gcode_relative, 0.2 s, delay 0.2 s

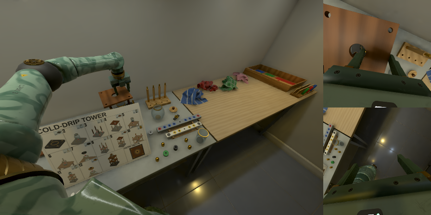R 331 -398 410, 37 -1 -93, -1 -100 0, 110. L 567 497 206, 9 14 -98, 83 -56 0, 66. Base. Head 24 43. Camera 133 33 608, 67 29 -68, 40 -92 0

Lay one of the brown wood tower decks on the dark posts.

T2 G91 G1 X0.9 Y-1.0 Z-11.7 A0.0 B0.0 C0.0 S56.2
